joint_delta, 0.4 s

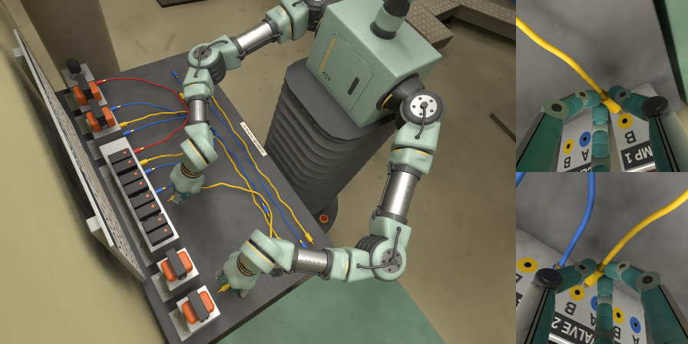R joints 75 6 -82 71 93 -106 3, 606 -6 59, 25 -7 -97, -7 99 -9, 9, tips 0 -16 149, 8 7 148, -7 8 147. L joints 62 41 -62 86 93 -103 -24, 604 287 60, 24 -2 -97, 6 100 0, 9, tips 0 17 150, 8 -6 147, -7 -7 148. Torso joints 415. Base. Camera 732 379 962, -36 -33 -87, -83 53 15

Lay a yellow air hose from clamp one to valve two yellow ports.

R500481506446474521485491t500512495i497492497m501494498 L505479506459482516466491t500488495i498508497m501505499 B500500500
